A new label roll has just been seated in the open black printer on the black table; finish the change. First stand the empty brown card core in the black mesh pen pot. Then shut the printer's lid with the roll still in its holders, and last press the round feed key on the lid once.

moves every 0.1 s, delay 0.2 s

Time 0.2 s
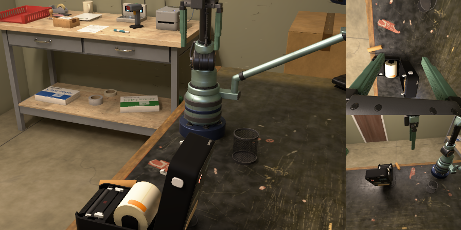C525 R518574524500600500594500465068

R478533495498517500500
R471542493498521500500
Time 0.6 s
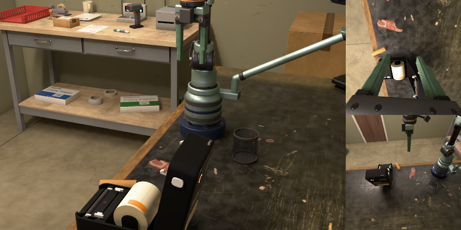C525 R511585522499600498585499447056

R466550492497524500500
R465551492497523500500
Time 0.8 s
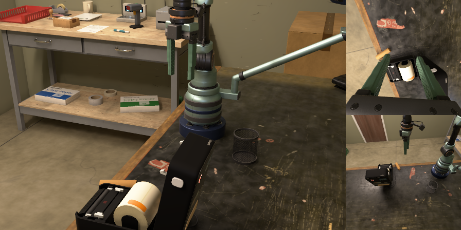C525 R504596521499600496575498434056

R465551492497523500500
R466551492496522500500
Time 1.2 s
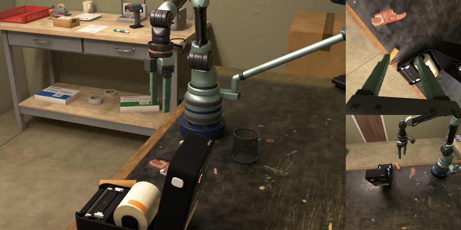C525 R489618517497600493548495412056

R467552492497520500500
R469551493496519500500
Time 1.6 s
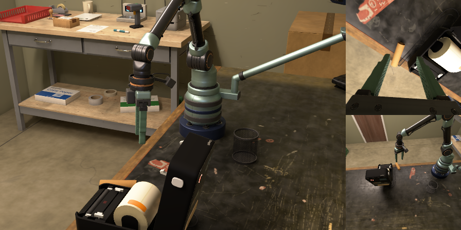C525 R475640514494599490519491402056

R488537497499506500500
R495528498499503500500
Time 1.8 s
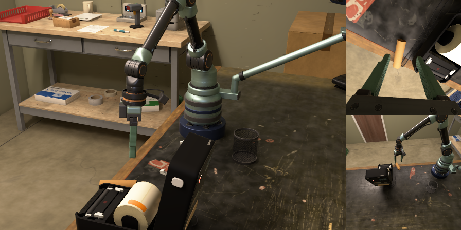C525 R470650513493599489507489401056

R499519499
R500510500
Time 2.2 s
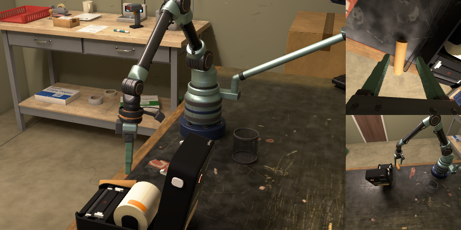C525 R468661512493599488503488401056

hold
R500500500500500500483
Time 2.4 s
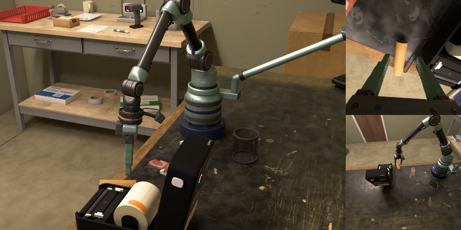C525 R468662512492599488503488401056

R500505500
R500511501
R501519501
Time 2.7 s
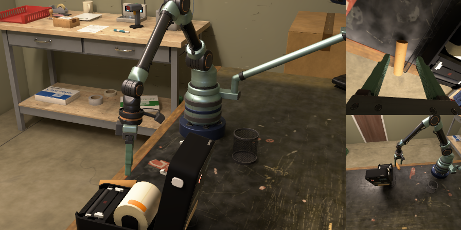C525 R468662512492599488503488401056

R501525501
R500529500500499500500
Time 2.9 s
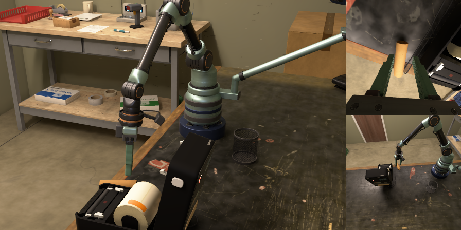C525 R468664512492599488503488401039

R499527501500496501500
R499517505498485504500
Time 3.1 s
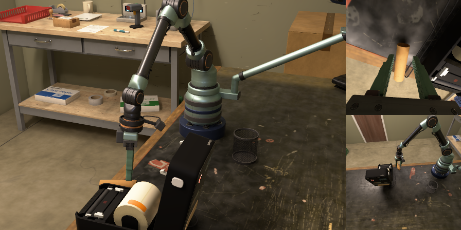C525 R468669512492599488503488401039

R499506510497474507500
R497500511496471510500
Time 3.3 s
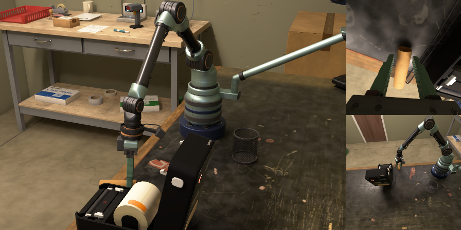C525 R468675512492599488506488401039

R496499510494473512500
R496499508492477514500
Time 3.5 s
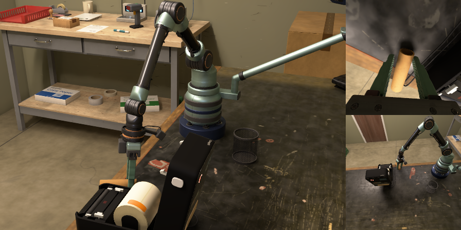C525 R468677514490598484524487404039

R496499507491481516500
R495499505489484517500
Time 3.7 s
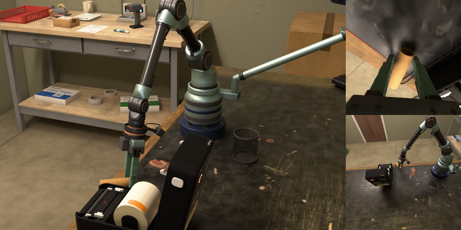C525 R467677516485596478544486411039

R495500505489486517500
R496500504490488518500
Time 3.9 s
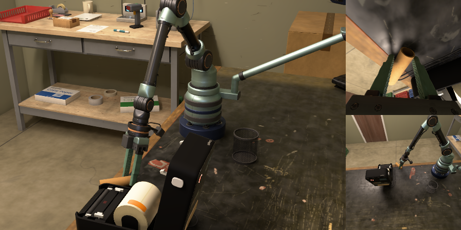C525 R466677518478592468558486420039

R496501504490489518500
R496500503491491516500
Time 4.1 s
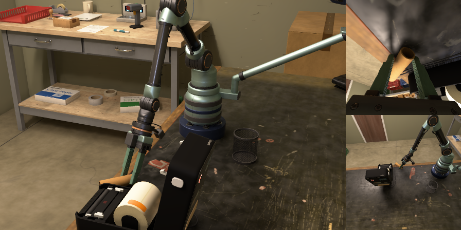C525 R465676519470586458568488428039

R497500502493494513500
R497500501495496509500
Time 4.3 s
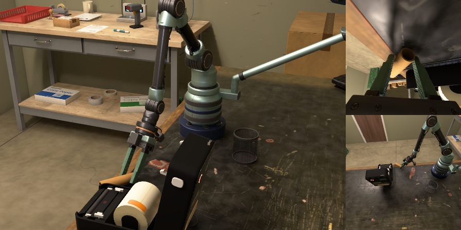C525 R465677519463578449575493434039

R498500502497497506500
hold
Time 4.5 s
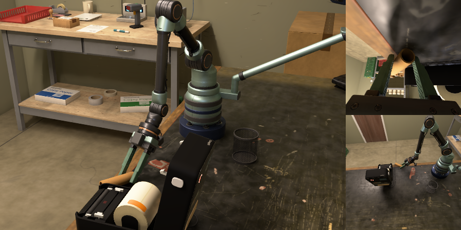C525 R464677520458571443579497439039

hold
R499500500500500500500
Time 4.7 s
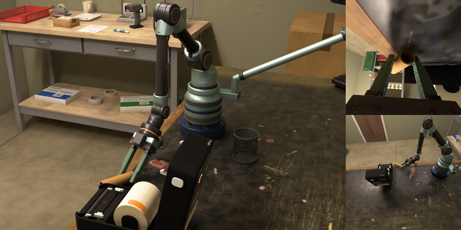C525 R464677520456567441580499440039

hold
hold
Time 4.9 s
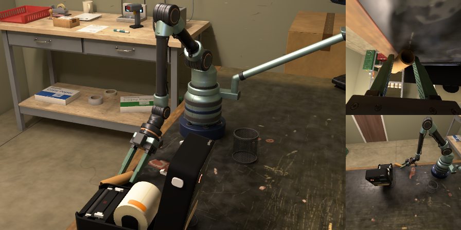C525 R464677520456567440580500441039

R500500500500500500487
hold
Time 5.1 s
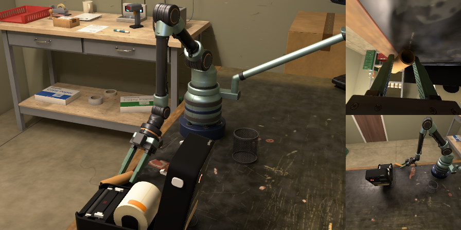C525 R464677520456567440580500441039

hold
R500501500
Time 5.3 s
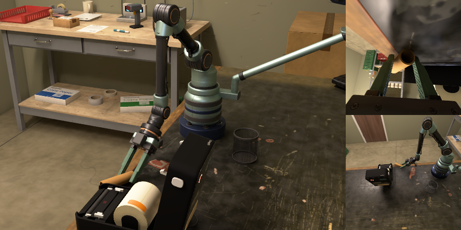C525 R464677520456567440580500440039

R500501499500500500494
R500500500
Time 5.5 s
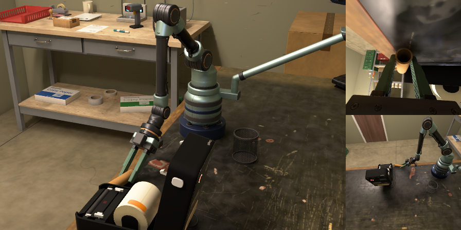C525 R464677520456567440580500441029

hold
hold
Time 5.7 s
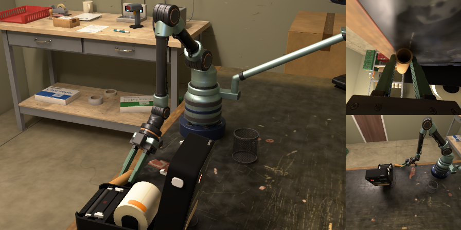C525 R464677520456567440580500441029

hold
R503492501502499499500
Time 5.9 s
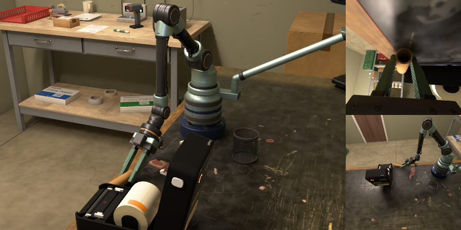C525 R464677520456567440580500441029

R507483502504499497500
R512471504506498495500
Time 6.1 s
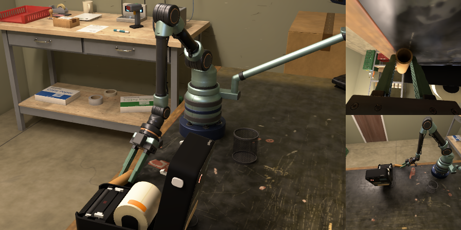C525 R464676520456567441580500441029

R516462505508497494500
R525460509512495492500
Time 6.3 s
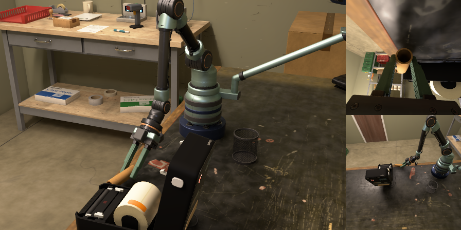C525 R466672521459571443581500441029

R534463513515494490500
R544466516517492489500
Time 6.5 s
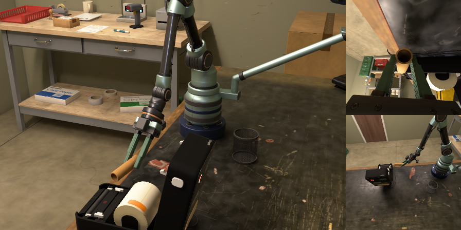C525 R470663522463576447582500443029

R552470518520489488500
R559473521523486488500
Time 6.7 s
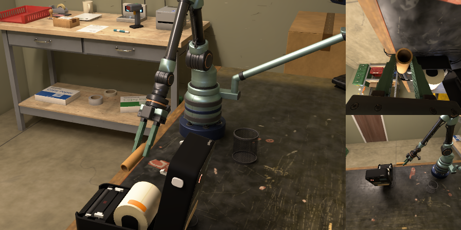C525 R477655526472584455585500447029

R562476522524484489500
R564478523525483490500
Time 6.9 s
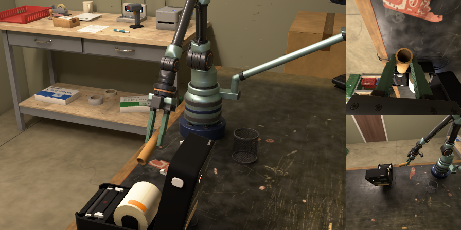C525 R488649530482592466589500455029

R565480523526481492500
R564480524526479494500
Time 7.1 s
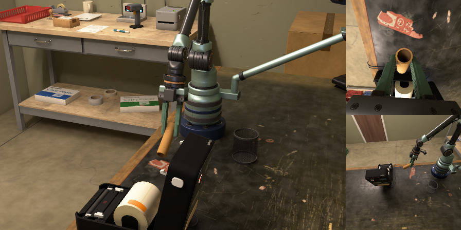C525 R501644535493598481594500466029

R562481525527476496500
R557482526527475499500
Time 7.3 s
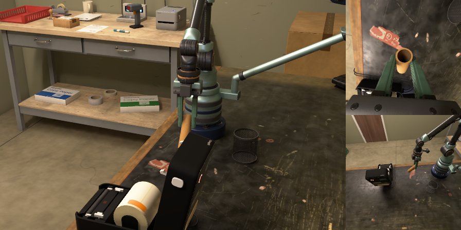C525 R515639540500600499598500480029

R550482525526474501500
R545483523525474503500
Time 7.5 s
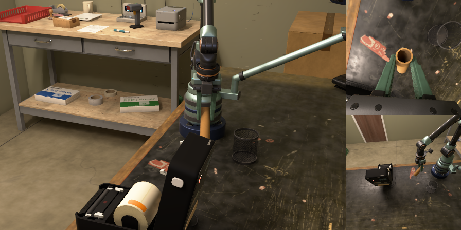C525 R529635546500598519600500497029

R543485521524474505500
R539489518521476506500
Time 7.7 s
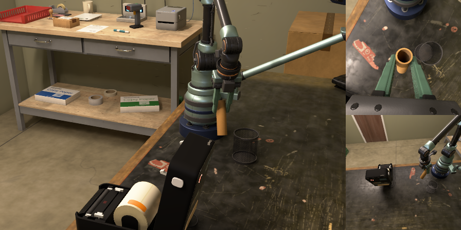C525 R541631551493593535599501517029

R532496513516480505500
R523503508511486504500
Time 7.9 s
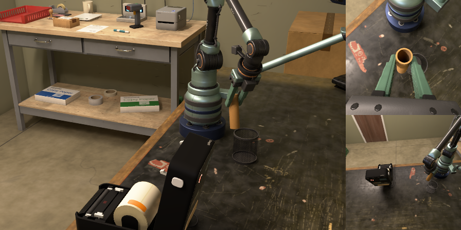C525 R550628556481586548594501535029

R512510503505493502500
R504512501
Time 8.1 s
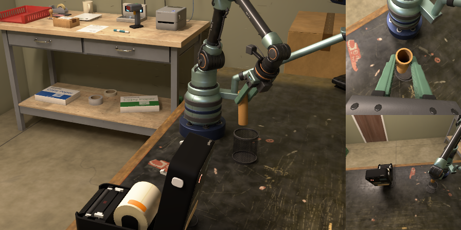C525 R557627559471579553588501548029

R501508500500499499500
hold
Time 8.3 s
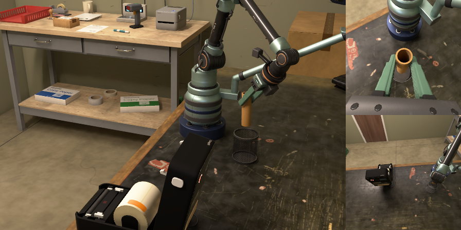C525 R559630559468578554586500551029

R500500499500500500500
R500500500
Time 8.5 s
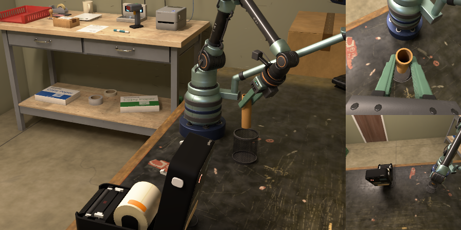C525 R559631559468578554586500551029

R501503500
R501508500
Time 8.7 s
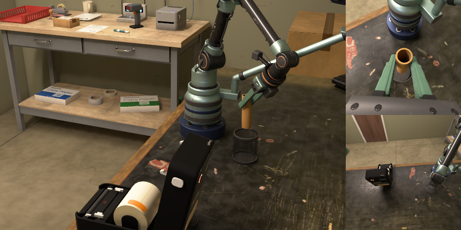C525 R559631559468578554586500551029

R501516499
R502526499500499500500
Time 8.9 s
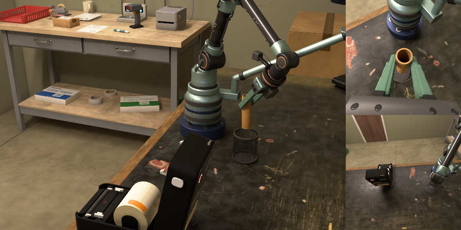C525 R559632559468578554586500551029

R503533499
R502534500
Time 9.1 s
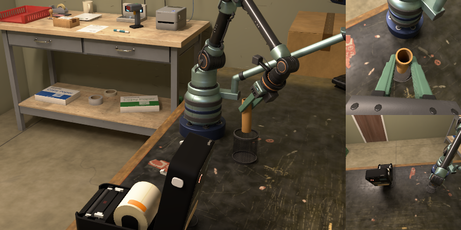C525 R559636559467577554586500551029

R501532500
R500528499
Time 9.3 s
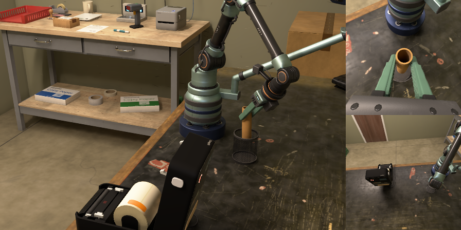C525 R560643559467577554585500552029

R500523499
R500518500
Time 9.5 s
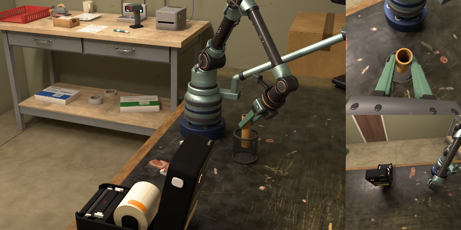C525 R560650559467577554585500552029

R500514500
R500509500
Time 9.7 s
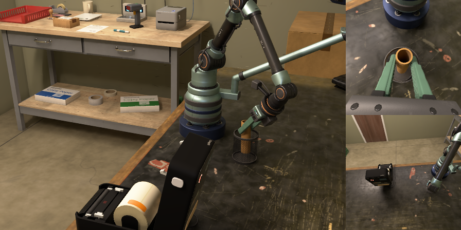C525 R560654559467577554585500552029

R500505500
hold
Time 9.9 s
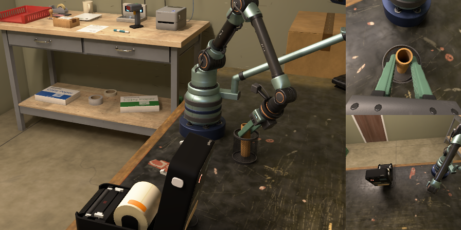C525 R560657559467577554585500552029

hold
R500500500
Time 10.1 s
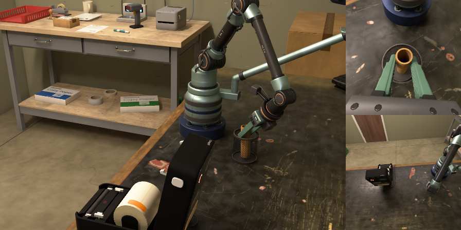C525 R560658559467578554585500552029

hold
R500500500500500500510
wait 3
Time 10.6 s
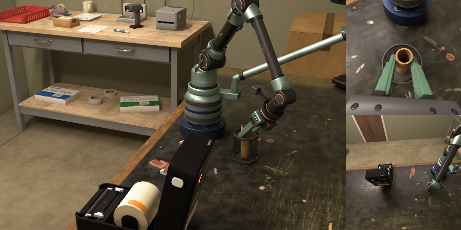C525 R560658559467578554585500552029

hold
hold
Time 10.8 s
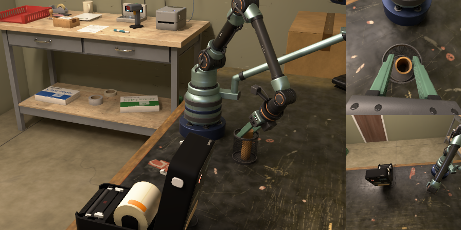C525 R560658559467578554585500552039

R500492500
R500481499
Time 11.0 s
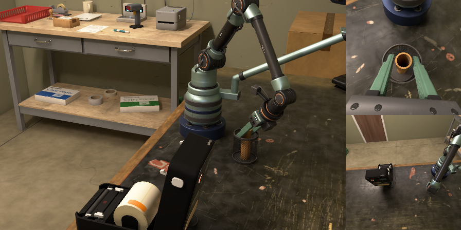C525 R560658559467578554585500552039

R500466496499501500500
R499456490497504499500
